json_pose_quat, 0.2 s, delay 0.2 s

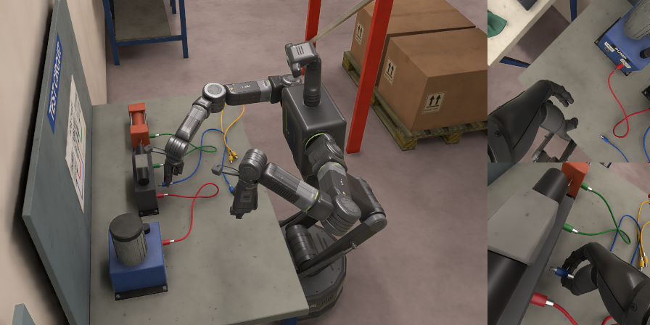R 589 0 903, 22 28 -93, -11 -95 -31, 11, tips 15 32 124, 23 59 126, 7 57 125, -10 43 56, -22 42 51. L 392 351 1113, 3 -69 -72, -19 -72 67, 31, tips 14 -24 125, 23 -70 126, 7 -70 126, -10 -40 66, -22 -39 60. Base. Camera 619 1408 2264, -17 -72 -67, -97 22 1
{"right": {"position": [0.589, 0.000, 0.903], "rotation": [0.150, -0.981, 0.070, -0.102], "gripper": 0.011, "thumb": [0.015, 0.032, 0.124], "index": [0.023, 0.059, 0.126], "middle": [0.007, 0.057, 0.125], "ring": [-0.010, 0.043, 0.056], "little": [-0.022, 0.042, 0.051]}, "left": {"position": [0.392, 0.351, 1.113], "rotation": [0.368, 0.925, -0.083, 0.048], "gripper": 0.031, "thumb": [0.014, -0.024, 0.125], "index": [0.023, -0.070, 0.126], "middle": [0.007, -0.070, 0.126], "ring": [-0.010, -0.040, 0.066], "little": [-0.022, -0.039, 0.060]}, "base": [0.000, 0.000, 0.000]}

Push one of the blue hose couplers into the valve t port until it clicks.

{"right": {"position": [0.596, 0.000, 0.905], "gripper": 0.000, "thumb": [0.018, 0.046, 0.120], "index": [0.022, 0.049, 0.122], "middle": [0.006, 0.050, 0.121]}, "left": {"thumb": [0.015, -0.023, 0.125], "ring": [-0.010, -0.041, 0.066], "little": [-0.021, -0.039, 0.060]}}
